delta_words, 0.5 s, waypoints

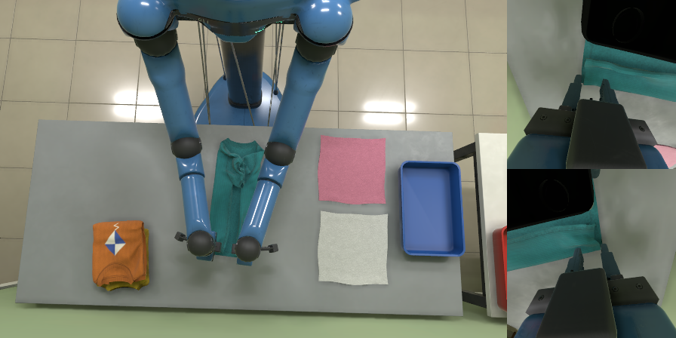R -140 1390 -38, 4 100 -7, -13 -7 -99, 35. L -24 1391 -52, -6 100 -6, 12 7 99, 37. Base. Camera 1452, 1 99 17, 100 -1 0

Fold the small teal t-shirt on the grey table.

R right 2 down 41 away 1 tipaway 4 ccw 1 L down 39 tipaway 3 tipright 2 B500500500
